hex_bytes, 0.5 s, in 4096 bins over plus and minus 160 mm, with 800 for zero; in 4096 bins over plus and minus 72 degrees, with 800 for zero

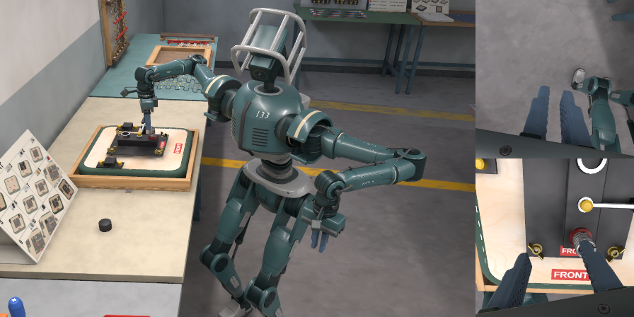R -340 825 1696, -1 100 0, -27 0 96, 56. L 265 844 988, 0 100 1, -78 -1 62, 14. Base. Camera 1030, 2 50 87, 100 -4 0

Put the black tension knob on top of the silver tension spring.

B291B97F28067FC7B47D4800800800800800800DF1800800800
